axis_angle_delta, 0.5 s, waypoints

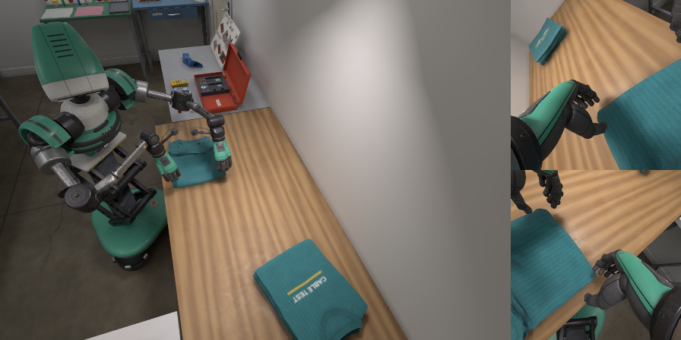R 451 9 108, -30 33 -90, 82 -39 -42, 51, tips 15 14 124, 21 80 125, 4 80 125, -13 81 122, -28 83 110. L 624 143 90, -11 14 -98, -64 75 18, 43, tips 15 -18 124, 21 -76 125, 4 -76 125, -13 -77 122, -27 -79 109. Base. Camera 1112 -672 1100, -23 63 -74, 92 38 4

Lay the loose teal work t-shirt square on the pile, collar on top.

right position: 1.6 -0.1 0.1; rotation: -0.88 -0.48 0.02 17.4; gripper: 5.1; thumb: 0.0 0.0 0.0; index: 0.0 0.0 0.0; middle: 0.0 -0.1 0.0; ring: 0.0 0.0 0.0; little: 0.0 0.0 0.0
left position: 0.0 0.0 0.0; thumb: 0.0 0.0 0.0; index: 0.0 0.0 0.0; middle: 0.0 0.0 0.0; ring: 0.0 -0.1 0.0; little: 0.0 0.0 0.0
base: 0.0 0.0 0.0
